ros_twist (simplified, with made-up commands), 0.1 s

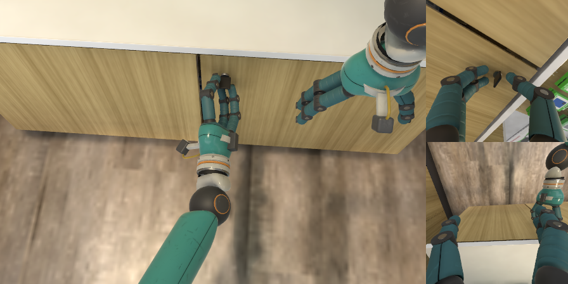R 506 22 583, 0 0 -100, 0 100 0, 126, tips 0 -75 146, 12 74 147, -12 74 147. L 629 220 412, 100 -2 1, 0 44 90, 29, tips 0 24 145, 12 -23 146, -12 -22 147. Camera 213 200 1161, 37 3 -93, 7 -100 -1

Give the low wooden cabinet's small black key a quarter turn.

right_twist: {linear: {x: 0.000, y: 0.000, z: 0.000}, angular: {x: 0.00, y: 0.00, z: 0.00}}
right_gripper: {position: 0.126}
right_thumb: {thumb_x: 0.000, thumb_y: 0.000, thumb_z: 0.000}
right_index: {index_x: 0.000, index_y: 0.000, index_z: 0.000}
right_middle: {middle_x: 0.000, middle_y: 0.000, middle_z: 0.000}
left_twist: {linear: {x: -0.080, y: 0.004, z: 0.001}, angular: {x: 0.00, y: 0.00, z: 0.00}}
left_gripper: {position: 0.027}
left_thumb: {thumb_x: 0.000, thumb_y: 0.000, thumb_z: 0.000}
left_index: {index_x: 0.000, index_y: 0.000, index_z: 0.000}
left_middle: {middle_x: 0.000, middle_y: 0.000, middle_z: 0.000}
